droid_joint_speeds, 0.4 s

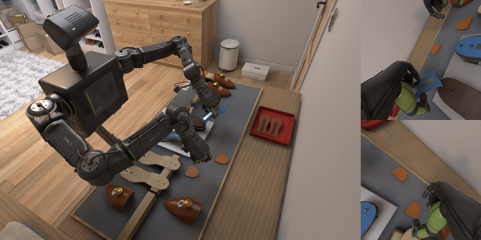R joints 83 16 -74 83 61 -92 63, 541 -20 98, -25 0 -97, 97 0 -25, 37, tips 15 11 113, 15 83 114, 6 44 74, -10 40 66, -21 39 59. L joints 88 62 -87 117 61 -59 29, 509 226 103, 16 14 -98, -86 50 -7, 21, tips 17 -22 107, 17 -71 108, 6 -44 69, -10 -41 61, -21 -40 55. Torso joints 328. Base. Camera 757 -474 775, -37 62 -69, 88 47 -5

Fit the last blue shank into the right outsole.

[0.00, 0.00, 0.00, 0.00, 0.00, 0.00, 0.00, 0.61, 0.000, 0.000, 0.000, 0.000, 0.000, 0.000, 0.000, 0.000, 0.000, 0.000, 0.000, 0.000, 0.000, 0.000, 0.000, -0.02, 0.19, 0.01, 0.11, 0.43, 0.28, -0.87, 0.93, 0.000, 0.000, 0.000, 0.000, 0.000, 0.000, 0.000, 0.000, 0.000, 0.000, 0.000, 0.000, 0.000, 0.000, 0.000, 0.000, 0.000, 0.000, 0.000]
